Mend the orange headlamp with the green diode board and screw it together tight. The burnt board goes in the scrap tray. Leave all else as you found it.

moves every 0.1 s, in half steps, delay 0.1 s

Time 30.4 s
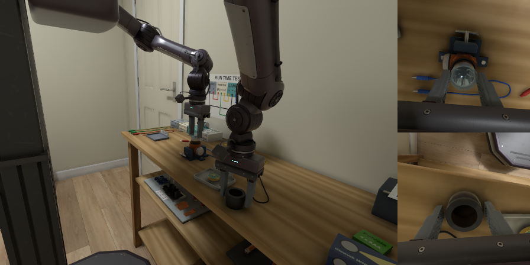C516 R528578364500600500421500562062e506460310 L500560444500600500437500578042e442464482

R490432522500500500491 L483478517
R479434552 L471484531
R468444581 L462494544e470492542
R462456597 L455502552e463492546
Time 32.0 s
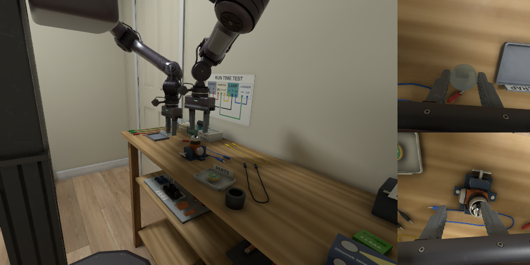C516 R502552438500600500421501562053e520464369 L470571480499600500437500578042e412463507

R495520515 L499516498
R497514500 L502504496
hold
hold
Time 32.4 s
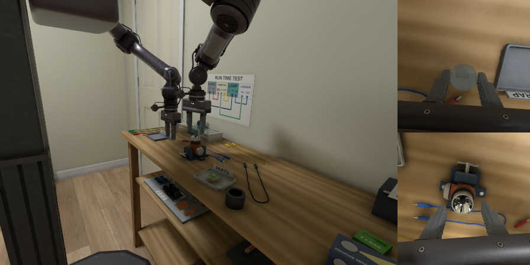C516 R500556444500600500421500562053e518463376 L470575481500600500437500578042e412464506

hold
hold
hold
R500498497
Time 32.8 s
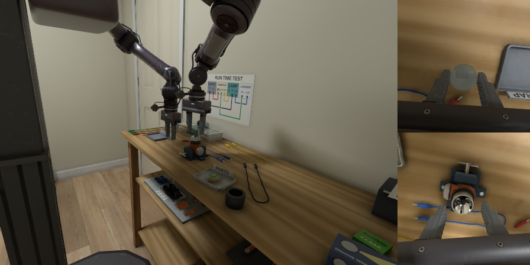C516 R500556444500600500421500562053e518463376 L470575481500600500437500578042e412464506

L500498497
R499498496
hold
hold
hold
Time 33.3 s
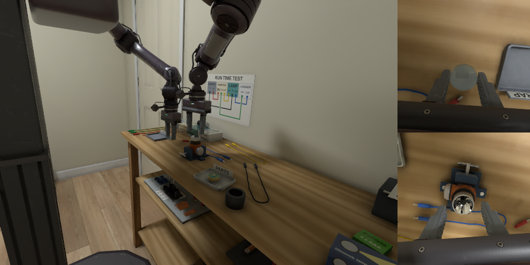C516 R500556443500600500421500562053e519463376 L470575480500600500437500578042e412464506

R502512499 L499510498
R502524499 L499522498
R500528497 L497528497
R499528498500500500481 L499526498500500500510
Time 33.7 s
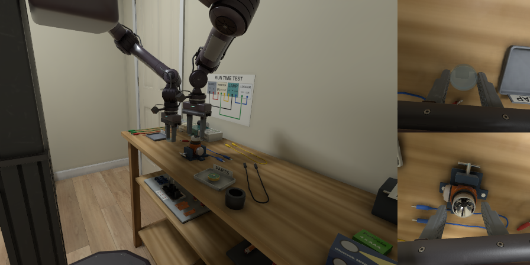C516 R500560444500600500421500562053e518464376 L470578480500600500437500578042e413466505

R499518498 L499516498
R499506498 L499506498
hold
hold
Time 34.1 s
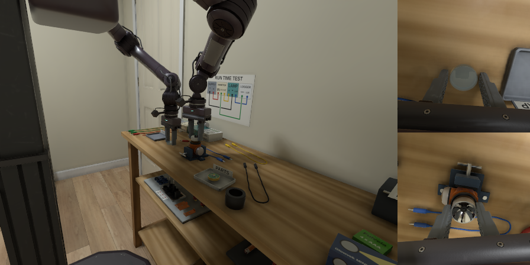C516 R500563444500600500421500562037e517466377 L470582480500600500437500578052e414468503

R499498498 L499496498
R500494497500500500496 L499494498
R500482494 L500484500
R502472490 L500474497
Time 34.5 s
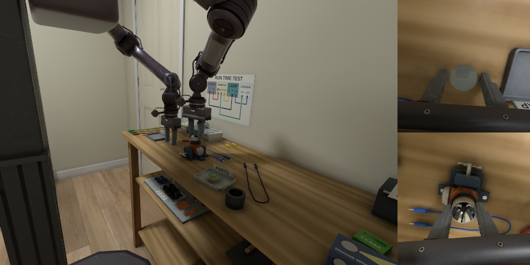C516 R500562443500600500421500561036e517465376 L470580480500600500437500578052e413467504

R512474468 L502462496
R525482444 L503450492e502476514
R537490420 L514442480
R542494408e523478416 L525442465
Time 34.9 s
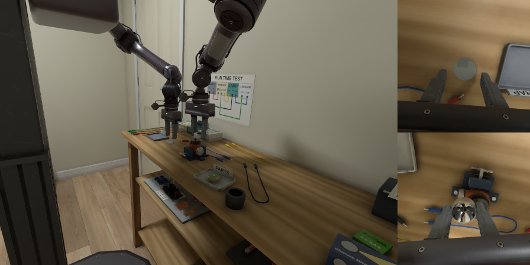C516 R505557432500600500421500561036e522462365 L471570479500600500437500578052e413463506

R542500402e519474412 L534446454
R543502404 L537454451
R542502405 L539464447
R542504405 L542468445
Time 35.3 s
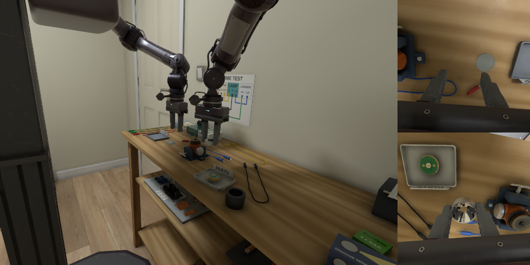C516 R515558411500600500421500562036e524457344 L480560468500600500437500578052e421462503

R540506406 L544472443
R540506406 L544478443
R540506406e486468432 L544482443e555496457
R542510405e484466439 L544486443e556494454
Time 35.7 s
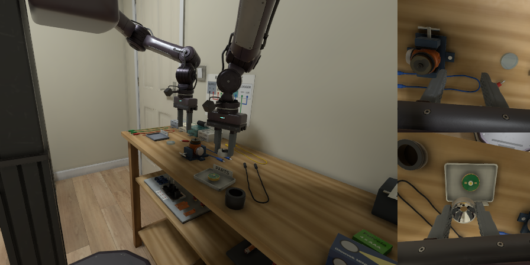C516 R525559390500600500421500561036e521450327 L490555455500600500437500578052e433462495

R540510406 L540492446
R540512406 L537498451
R542514408 L527506464
R540516409 L517512477
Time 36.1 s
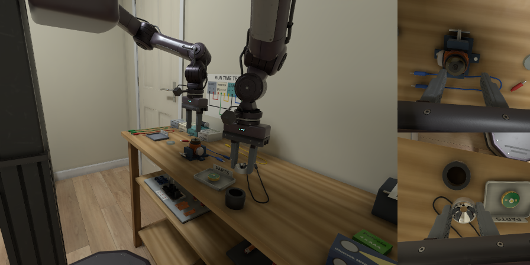C516 R535563369500600500421500562036e517445315 L499555445499600500437499578052e442462485

R539520410 L506516489
R537524412 L499514498
R534530423 L496508501
R527536439
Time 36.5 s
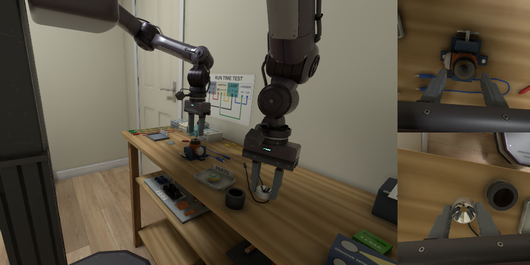C516 R543568351500600500421500562036e514443310 L500558443500600500437500578052e443463482

R512534465
R502526487
R497514500
hold
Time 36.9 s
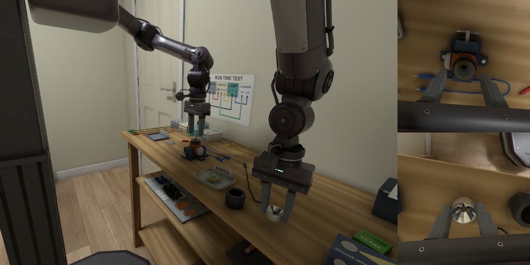C516 R546575345500600500421500561036e514445311 L500558443500600500437500578052e442463482

hold
hold
hold
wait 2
R497496503 L496498501
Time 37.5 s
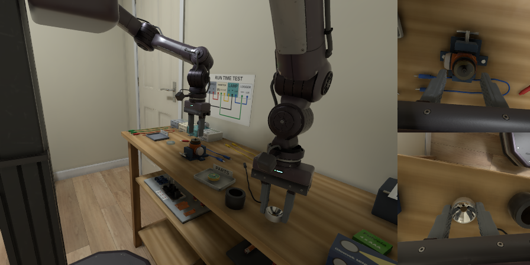C516 R546575345500600500421500562036e514446311 L500558443500600500437500578052e442463482

hold
hold
hold
R497510500 L497510503
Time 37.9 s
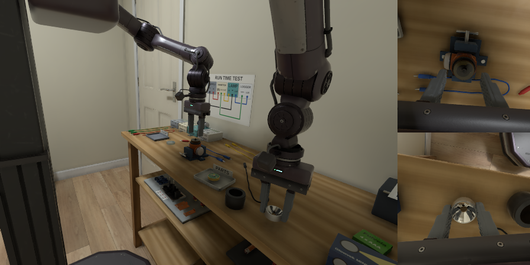C516 R546575345500600500421500562036e514446311 L500558443500600500437500578052e442463483

R497522500 L497524503
R497526503e508518522 L497530500
R498524501502500499512e510514521 L497528500500500500477
R498516501e506510513 L497518500
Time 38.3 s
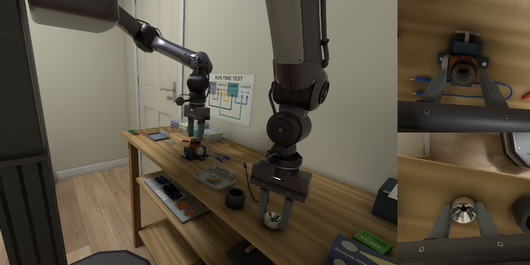C516 R546581346500600500421500562036e515449314 L500564444499600500437500578052e442465480

Re502506506 L497506500
L497500500
hold
hold
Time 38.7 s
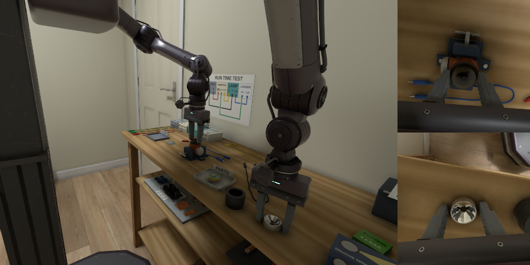C516 R546581345500600501421500562048e515449315 L500565443499600500437500578037e442466480

R497496500 L498496501
R497494500 L497492500
R497490500 L496490501
R498480501 L495480504499500498490
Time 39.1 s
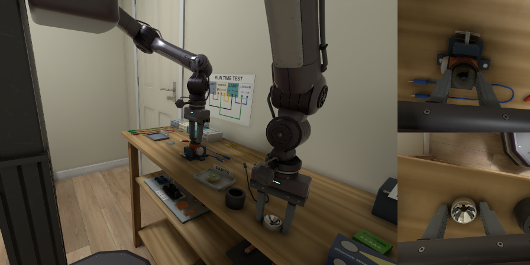C516 R546581345500600500421500562048e515449314 L500564444500600500437500578036e442466480

R497470503 L491470508
R491460511 L474470528
R483456523500500500505 L456478549e468484552
R473458545 L441486570
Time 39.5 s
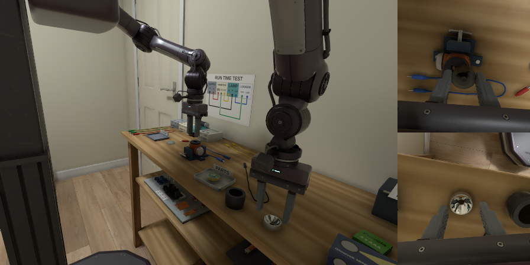C516 R545574347500600501421500562048e514445312 L496559448500600500437500578036e440464485

R463466561 L432492580
R457474572 L429498583
R454480575 L429500583
R455486574 L431502582e431480549
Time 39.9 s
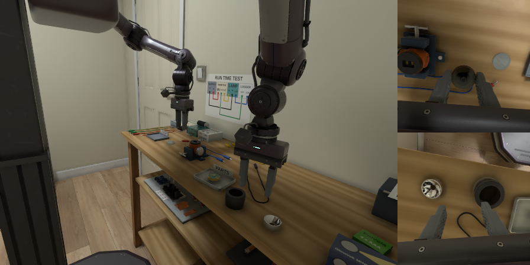C516 R536567363500600500421500561053e515444313 L480558468500600499437501578036e421461504

R455490574 L431502582e432478544
R454492575 L432504580e429480538
R452494576 L431508582e428480531
R455498574 L431512585e430480524
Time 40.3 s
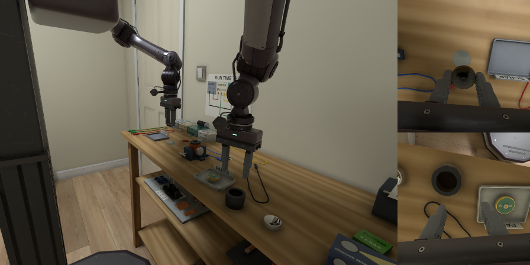C516 R526565380500600501421500562053e519449320 L465559486500600500437500578036e404456513

R458504571 L432516580e436482518
R465510557 L441522570
R475516541 L452526555
R486520520 L471528531503500500500
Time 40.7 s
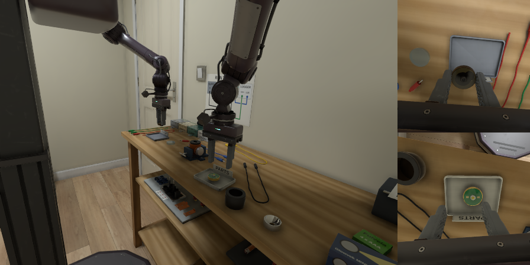C516 R519567392500600500421500562053e521454328 L453563501500600499437501578036e394453515

R495518504500500500500 L489524512
R499510496 L497514500
hold
hold
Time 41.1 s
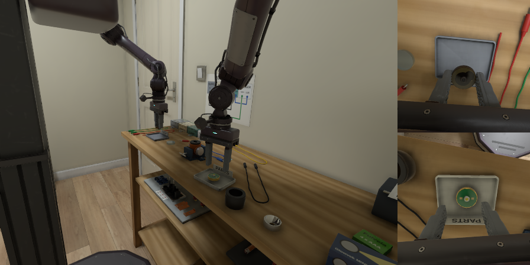C516 R518570394500600500421500562053e521457332 L451568503500600500437500578036e391454515

hold
R493502501 L492502494
R489510499 L485510489
R487524498 L486530491
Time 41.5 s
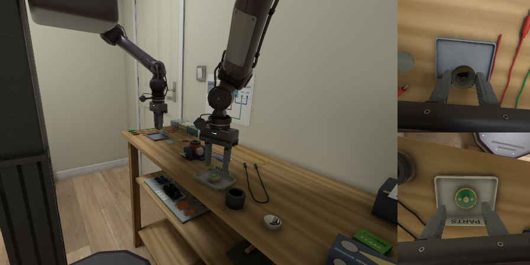C516 R517571394500600500421500561053e520457332 L450569503500600500437500578036e391455515

R492534499 L492546494
R496532498e500514521 L496542495
R499524498500500500476 L497530497499500498512
R500514497 L499516498
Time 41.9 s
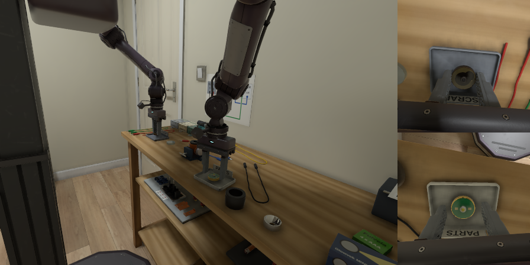C516 R516578394500600500421500561053e520460334 L449577502500600500437500578036e392459513

L499506498
R497500500
hold
R500498500 L499498498
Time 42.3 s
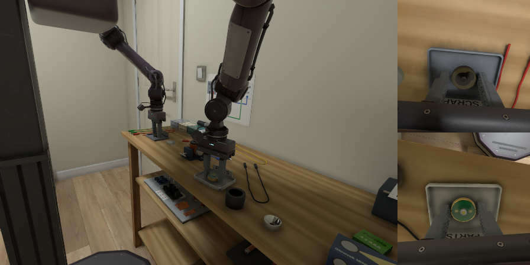C516 R516579394500600500421500561037e520461335 L449579502500600500437500578048e393460512

R499496498
R499494498 L499494498
R499490498 L499490498
R499478498500500500490 L497484500
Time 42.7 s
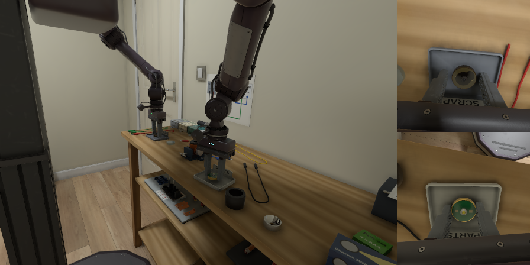C516 R516578394500600500421500561037e520461335 L449578502500600500437500578048e392459513

R498462501 L497478500
R495442515500502500500 L499470498e501482507
R488428532500504500500 L502464496500500500514
R481430551500506500500 L512470487
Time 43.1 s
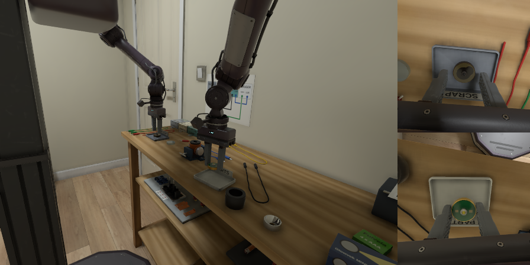C516 R515568396500600500422500562036e521458333 L449573502501600500437500578048e391457514

R475438569 L523478475
R473446582500504500500 L535484461
R472456586500506500500e511508583 L544490453
R470464587500506500500e507508593 L549496449
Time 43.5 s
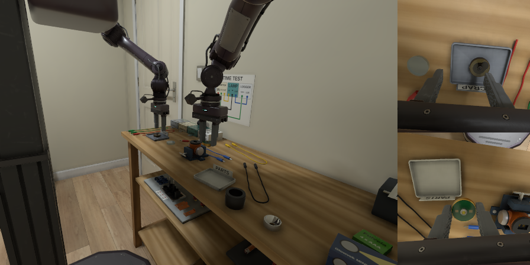C516 R510555412500600501424500565036e523458342 L455568495500600500437500578062e394456514

R467470590500506500500e499510596 L547498448
R467476590500506500500e496500602 L543504449
R469484589500504500500e492490603 L538510456
R473494579500504500500e486496587 L529514467
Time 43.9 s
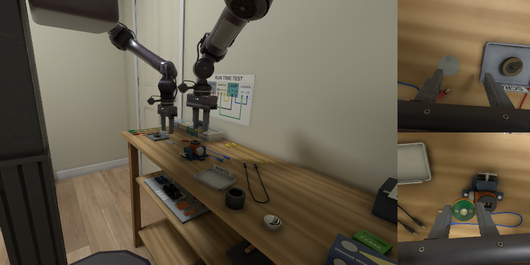C516 R503549433500600500427500569036e524459362 L466569484500600500437500578062e405461510

R479504561500504500500e482506564 L518518479
R488514532e485510537 L508518488
R495518510502502499500 L502512496
R499512498 L499506498
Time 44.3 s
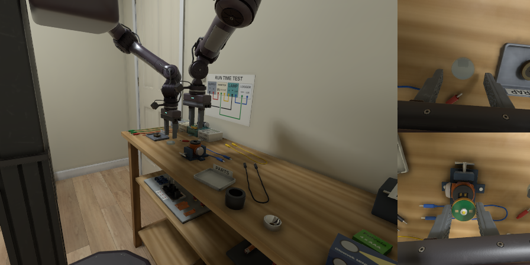C516 R500552444500600500429501571036e520459377 L470573481500600500437500578062e411464506

hold
hold
hold
hold
hold
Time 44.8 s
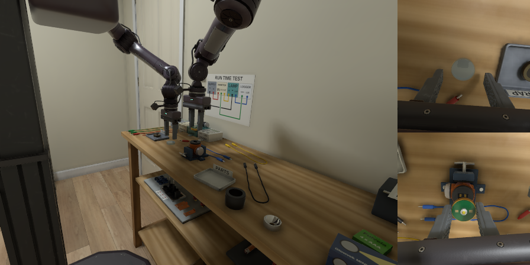C516 R500553444500600500429500571036e520460377 L470574481500600500437500578062e411464506

R499500496
L499498496
R499498496
hold
hold
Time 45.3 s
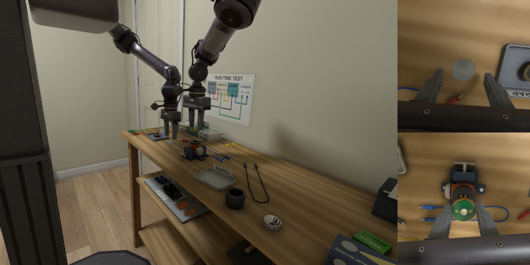C516 R500553443500600500429500571036e520460377 L470574480500600500437500578062e411464506

hold
R500508497500498500500 L499502498
R500522497500496500500 L499506498
R500538497500494500500 L500512497
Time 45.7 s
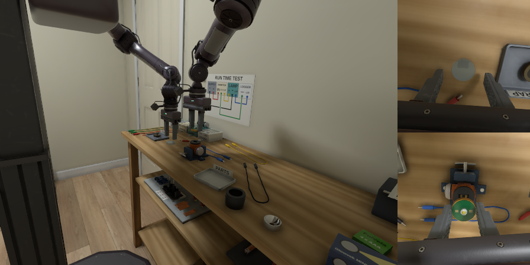C516 R500554443500600500429500570036e520460377 L470574480500600500437500578062e411465506

R502546499 L502518499
R500538497500496500500 L500522497
R499526496502494499500 L499522498
R499516498 L499516498
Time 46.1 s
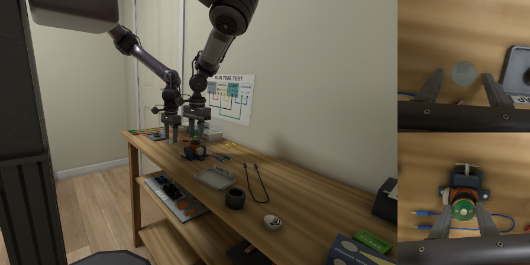C516 R500563443500600500426500567036e518464378 L470579480500600500437500578062e412467504

R499510498 L499512498
R499508498 L500506497
R499510498 L500502500
hold
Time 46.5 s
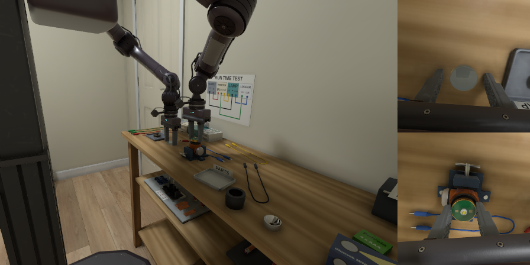C516 R500564443501600500425500566037e517464378 L470581480500600500437500578062e413468503

L500500500
hold
hold
R499490496500500503500
R499468496
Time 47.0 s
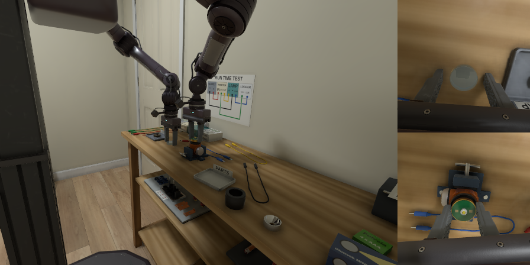C516 R500564443500600500425500566036e517464378 L470581480500600500437500578062e413468503

R500444500e514474501
R499438498
R497464497
R497494497
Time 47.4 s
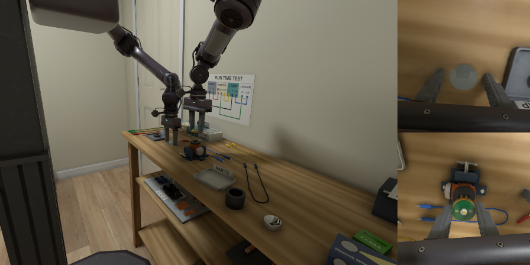C516 R500554444500600500425499566036e520460377 L470581481500600500437500578062e413468503

hold
hold
hold
hold
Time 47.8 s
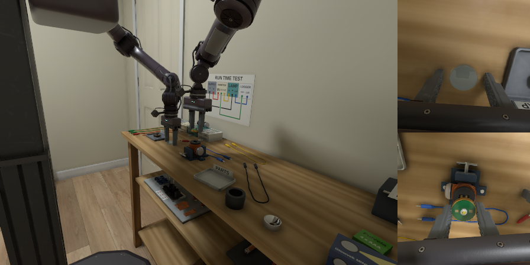C516 R500554444499600500425500566036e520460377 L470581481500600500437500578062e413468503

R497514497
R497532497
R499542498
R499540498
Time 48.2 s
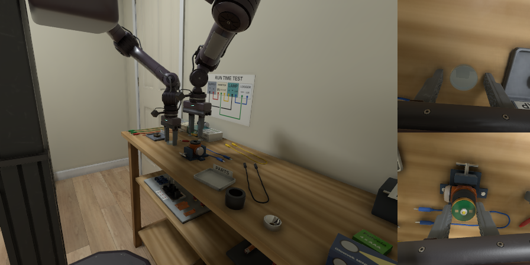C516 R500559443499600500425500566036e519461377 L470581480500600500437500578062e413468503

R497532497
R499518498
R499508498
R497510497
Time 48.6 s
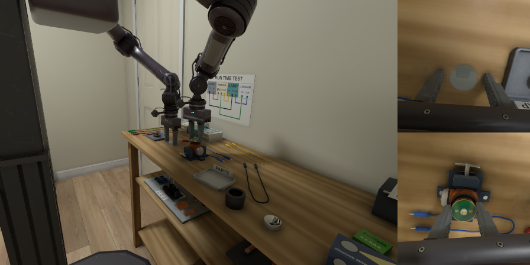C516 R500564444500600500425500566036e517464378 L470581480500600500437500578062e413468503

R497510497500498500500
hold
hold
R497490497500500500500
R497468497
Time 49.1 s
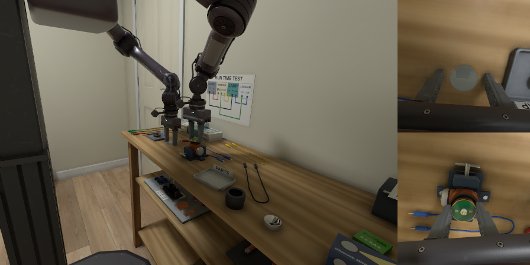C516 R500564443500600500425500566036e517464378 L470581480500600500437500578062e413468503

R499444498e514474501
R499438496
R499462496
R499492498
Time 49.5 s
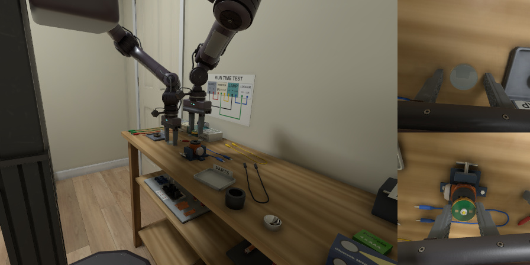C516 R500555443500600500425500566036e520460377 L470581481500600500437500578062e413468503

R500504500
hold
hold
R497498497
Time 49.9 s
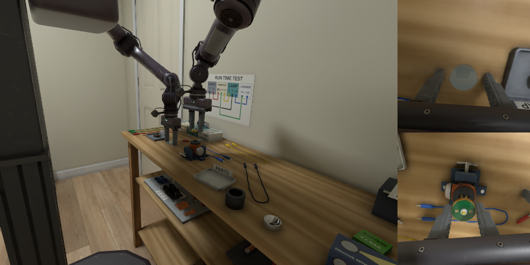C516 R500554444500600500425500566036e520460377 L470581481500600500437500578062e413468503

R497500497
R497514497
R497530497499498498500
R499540498
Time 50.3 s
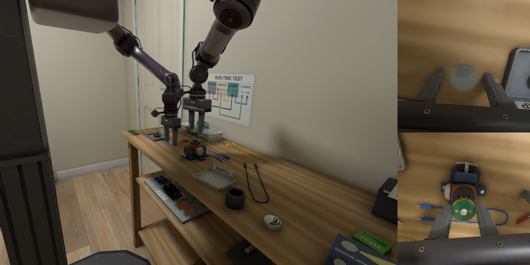C516 R500556443500600500425500566036e520460377 L470581480500600500437500578062e413468503

R499542498
R500532497
R500518497
R497508497
